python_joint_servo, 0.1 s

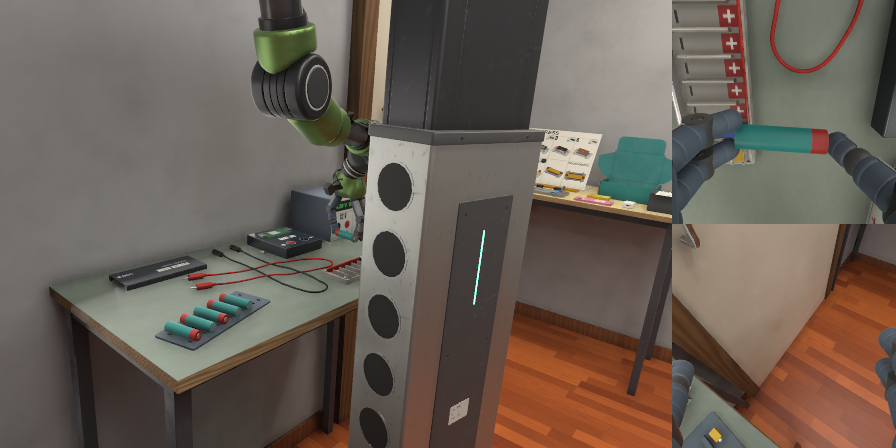R joints 72 -17 107 60 -81 34, 339 -534 217, 58 -49 -65, -65 -76 0, 126, tips 0 -75 146, 12 74 147, -12 74 147. L joints -68 9 69 -41 -71 -95, 310 -162 73, 0 1 -100, 99 11 0, 59, tips 0 38 145, 12 -38 146, -12 -39 146. Torso joints 828. Base. Camera -559 571 404, 75 -60 -27, -61 -79 5
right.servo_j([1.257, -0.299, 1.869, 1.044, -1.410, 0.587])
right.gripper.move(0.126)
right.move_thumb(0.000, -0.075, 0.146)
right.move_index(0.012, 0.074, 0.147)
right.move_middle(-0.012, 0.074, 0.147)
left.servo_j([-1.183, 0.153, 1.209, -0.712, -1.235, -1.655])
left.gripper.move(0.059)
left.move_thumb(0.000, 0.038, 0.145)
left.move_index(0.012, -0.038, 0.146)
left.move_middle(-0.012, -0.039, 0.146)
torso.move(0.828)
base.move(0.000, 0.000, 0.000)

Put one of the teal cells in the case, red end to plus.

right.servo_j([1.257, -0.300, 1.870, 1.044, -1.410, 0.587])
left.servo_j([-1.180, 0.161, 1.203, -0.701, -1.156, -1.763])
left.gripper.move(0.045)
left.move_thumb(0.000, 0.029, 0.144)
left.move_index(0.012, -0.031, 0.145)
left.move_middle(-0.012, -0.031, 0.146)
